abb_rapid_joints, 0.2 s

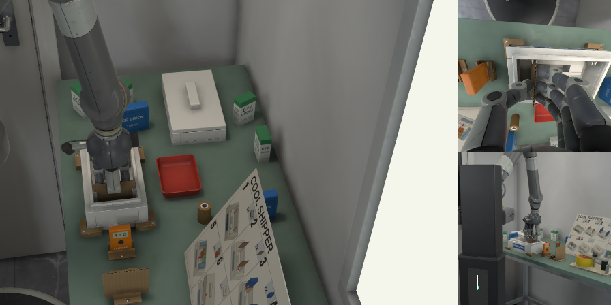R joints 36 28 2 141 20 14 -120, 351 -163 106, 6 8 -99, 52 85 10, 4, tips 0 -15 176, 30 13 178, 0 13 178, -30 13 178. Torso joints 873. Base. Camera -331 -1225 1394, 51 51 -69, 74 -67 4
MoveAbsJ [36.4,28.3,2.3,140.8,20.5,13.7,-120.0], vmax, fine, tool0;
g_MoveTo 3.9;
Set_thumb [0.0,-14.5,175.6];
Set_index [30.3,12.8,178.1];
Set_middle [0.0,12.7,178.0];
Set_ring [-30.3,12.7,178.0];
Set_torso [872.5];
Set_base [0.0,0.0,0.0];

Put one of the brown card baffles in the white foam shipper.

MoveAbsJ [33.0,25.5,-1.5,141.2,22.3,17.0,-123.2], vmax, fine, tool0;
g_MoveTo 12.6;
Set_thumb [0.0,-18.2,175.7];
Set_index [30.3,16.4,178.1];
Set_middle [0.0,16.3,178.0];
Set_ring [-30.3,16.3,178.0];
